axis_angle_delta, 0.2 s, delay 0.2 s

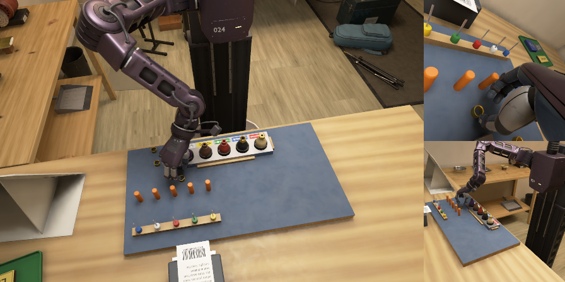R 525 -214 67, 2 -2 -100, 73 -69 3, 24, tips 13 21 104, 20 57 105, 5 58 105, -9 34 55, -18 33 50. Base. Camera 914 -144 719, -59 4 -81, 15 99 -6

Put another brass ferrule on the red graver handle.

position: 0.2 -0.2 -2.3; rotation: 0.01 0.08 1.00 0.1; gripper: 2.4; thumb: 0.0 -0.1 0.0; index: 0.0 0.0 0.0; middle: 0.0 0.0 0.0; ring: 0.0 0.0 0.0; little: 0.1 0.0 0.0
base: 0.0 0.0 0.0
